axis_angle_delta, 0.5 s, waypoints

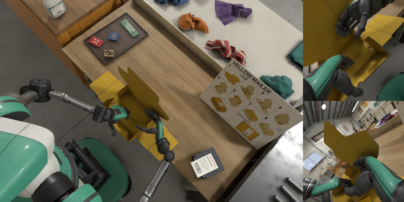R 451 -77 120, -31 94 -11, 95 32 2, 72, tips 15 4 124, 21 91 125, 4 90 125, -12 91 122, -20 84 109. L 364 14 47, -21 5 -98, -96 20 21, 82, tips 15 2 124, 21 -95 125, 4 -96 125, -12 -96 122, -28 -97 106. Base. Camera 243 -272 1183, 27 21 -94, 71 -70 5

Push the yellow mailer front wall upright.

right position: -0.4 -0.2 -1.9; rotation: 0.30 -0.94 0.17 6.2; gripper: 7.2; thumb: 0.0 0.1 0.0; index: 0.0 0.0 0.0; middle: 0.0 0.0 0.0; ring: 0.0 0.0 0.0; little: -0.9 0.0 0.1
left position: 5.1 -0.2 1.4; rotation: -1.00 0.02 0.00 0.5; gripper: 8.3; thumb: 0.0 0.0 0.0; index: 0.0 0.0 0.0; middle: 0.0 0.0 0.0; ring: 0.0 0.0 0.0; little: 0.0 0.1 0.0
base: 0.0 0.0 0.0
